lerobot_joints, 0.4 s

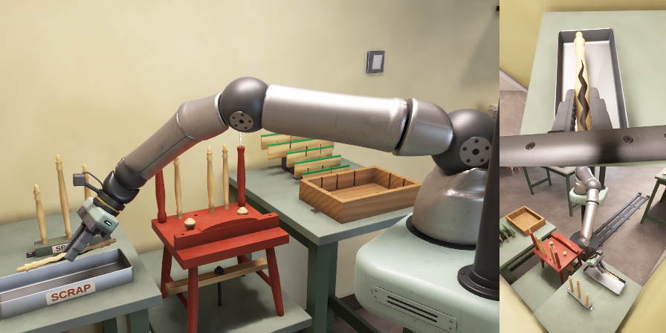R joints -35 76 -29 56 91 52 75, 709 406 90, 19 67 -72, 97 -25 2, 15. Torso joints 585. Base. Camera -215 820 585, 65 -70 -30, -74 -68 -1
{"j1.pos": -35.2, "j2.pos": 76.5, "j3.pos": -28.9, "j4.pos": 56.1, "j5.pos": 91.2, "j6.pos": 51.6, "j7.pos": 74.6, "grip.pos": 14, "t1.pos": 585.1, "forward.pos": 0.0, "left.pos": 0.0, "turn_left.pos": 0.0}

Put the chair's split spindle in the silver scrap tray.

{"j1.pos": -34.7, "j2.pos": 77.4, "j3.pos": -27.7, "j4.pos": 54.9, "j5.pos": 92.4, "j6.pos": 50.9, "j7.pos": 75.5, "grip.pos": 0, "t1.pos": 585.1, "forward.pos": 0.1, "left.pos": 0.0, "turn_left.pos": 0.0}
